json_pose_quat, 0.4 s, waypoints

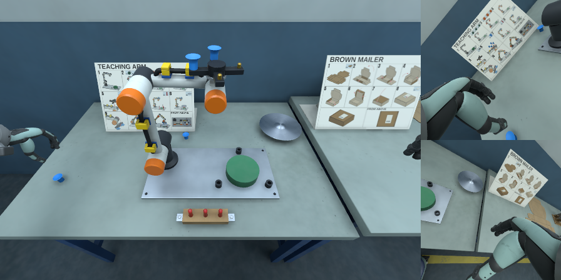R 337 -347 327, -28 19 -94, 78 -53 -34, 81, tips 13 -10 103, 18 89 104, 3 90 105. L 502 487 156, 0 0 -100, -100 7 0, 40, tips 13 -13 104, 18 -65 105, 3 -66 105. Base. Head 0 36. Camera 171 0 555, 69 0 -72, 0 -100 0
{"right": {"position": [0.337, -0.347, 0.327], "rotation": [0.151, -0.872, -0.459, 0.081], "gripper": 0.081, "thumb": [0.013, -0.010, 0.103], "index": [0.018, 0.089, 0.104], "middle": [0.003, 0.090, 0.105]}, "left": {"position": [0.502, 0.487, 0.156], "rotation": [0.001, 0.684, -0.730, 0.001], "gripper": 0.040, "thumb": [0.013, -0.013, 0.104], "index": [0.018, -0.065, 0.105], "middle": [0.003, -0.066, 0.105]}, "base": [0.000, 0.000, 0.000], "head": [0.001, 0.628]}

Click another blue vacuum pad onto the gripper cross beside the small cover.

{"left": {"position": [0.504, 0.551, 0.061], "rotation": [0.000, 0.701, -0.713, 0.000], "thumb": [0.013, -0.012, 0.104]}}
